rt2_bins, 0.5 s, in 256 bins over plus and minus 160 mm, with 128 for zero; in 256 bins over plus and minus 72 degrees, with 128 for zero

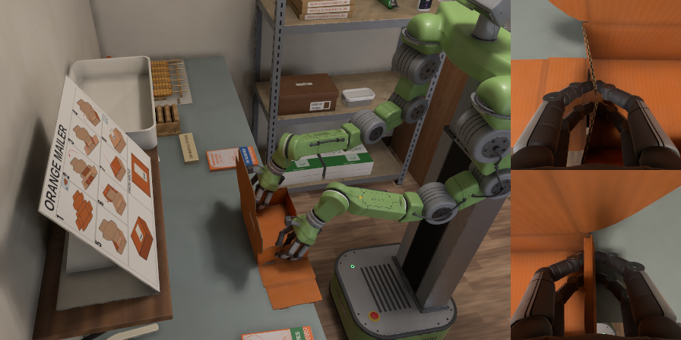R 638 -62 814, 50 2 -87, 5 -100 0, 3, tips 18 -15 144, 18 3 144, -18 4 145, -18 -15 143. L 582 166 807, 57 2 -82, 4 -100 1, 0, tips 19 4 146, 18 -10 146, -18 -7 145, -18 6 145. Base. Camera 855 990 1889, -16 -74 -66, -98 19 3

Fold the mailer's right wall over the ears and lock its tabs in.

0 130 128 128 129 97 128 254 128 122 132 128 136 136 128 136 137 128 118 135 128 128 128 128 128 128 255 128 128 128 128 128 128 128 128 128 128 128 128 128 128 128
